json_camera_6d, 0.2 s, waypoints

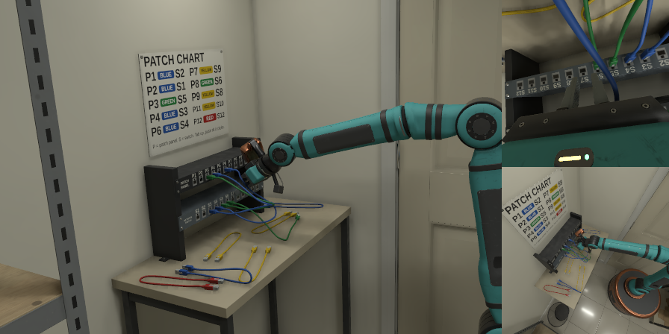R -33 78 1659, -60 58 55, -53 22 -82, 23. Camera 599, -6 -97 -23
{"arm": {"position": [-0.033, 0.078, 1.659], "rotation": [0.597, 0.784, -0.172, -0.528, 0.222, -0.820], "gripper": 0.023}}

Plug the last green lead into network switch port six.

{"arm": {"position": [0.016, 0.059, 1.694], "rotation": [0.563, 0.785, -0.256, -0.632, 0.210, -0.746], "gripper": 0.023}}
